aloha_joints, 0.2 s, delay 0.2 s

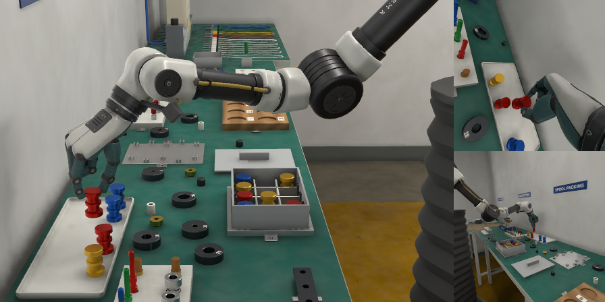R joints 27 25 74 23 -62 -20, 579 -440 116, 6 -20 -98, 99 16 3, 14, tips 15 26 124, 15 66 126, 7 44 66, -10 40 58, -21 40 53. Torso joints 434. Base. Camera 877 531 551, -47 -81 -35, -86 50 0
[0.472, 0.435, 1.295, 0.408, -1.083, -0.354, 0.14, 0.015, 0.026, 0.124, 0.015, 0.066, 0.126, 0.007, 0.044, 0.066, -0.010, 0.040, 0.058, -0.021, 0.040, 0.053, 0.434, 0.000, 0.000, 0.000]

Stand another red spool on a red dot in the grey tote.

[0.164, 0.434, 1.714, 0.128, -1.231, 0.151, 0.00, 0.016, 0.038, 0.122, 0.017, 0.054, 0.123, 0.007, 0.045, 0.063, -0.011, 0.042, 0.056, -0.021, 0.041, 0.052, 0.434, 0.000, 0.000, 0.000]
